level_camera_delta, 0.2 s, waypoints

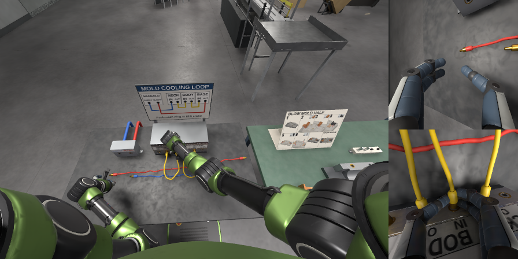R -121 915 431, -23 97 8, -97 -22 -5, 11, tips 0 -14 144, 12 14 146, -12 13 146. L -516 836 228, -49 75 45, 82 57 -6, 30, tips 0 24 145, 12 -23 147, -12 -23 147. Base. Camera 977, 0 82 57, 100 0 0

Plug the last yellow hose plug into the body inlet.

R498498514501500500490t500529483i500475488m500476488 L500500501500500500501t500500500i500500500m500500500 B500500500
